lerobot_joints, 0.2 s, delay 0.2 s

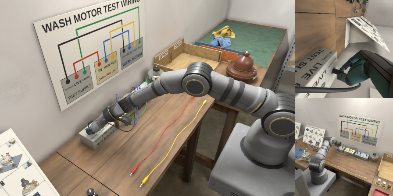R joints -15 67 -5 64 -79 -30 1, 690 212 79, 75 0 -66, 0 100 0, 0, tips 10 31 104, 13 49 105, 6 38 53. Torso joints 595. Base. Camera 109 621 742, 46 -66 -60, -83 -56 0
{"j1.pos": -14.9, "j2.pos": 66.6, "j3.pos": -5.0, "j4.pos": 64.3, "j5.pos": -79.1, "j6.pos": -30.2, "j7.pos": 1.3, "grip.pos": 0, "thumb_x.pos": 10.5, "thumb_y.pos": 31.1, "thumb_z.pos": 103.6, "index_x.pos": 13.2, "index_y.pos": 49.5, "index_z.pos": 105.0, "middle_x.pos": 5.7, "middle_y.pos": 38.0, "middle_z.pos": 52.7, "t1.pos": 595.3, "forward.pos": 0.0, "left.pos": 0.0, "turn_left.pos": 0.0}

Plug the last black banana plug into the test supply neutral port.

{"j1.pos": -15.1, "j2.pos": 61.1, "j3.pos": -4.5, "j4.pos": 71.7, "j5.pos": -76.7, "j6.pos": -29.9, "j7.pos": -2.2, "grip.pos": 6, "thumb_x.pos": 10.3, "thumb_y.pos": 28.4, "thumb_z.pos": 103.8, "index_x.pos": 13.0, "index_y.pos": 52.5, "index_z.pos": 105.3, "middle_x.pos": 5.7, "middle_y.pos": 38.0, "middle_z.pos": 52.5, "t1.pos": 595.3, "forward.pos": 0.0, "left.pos": 0.0, "turn_left.pos": 0.0}
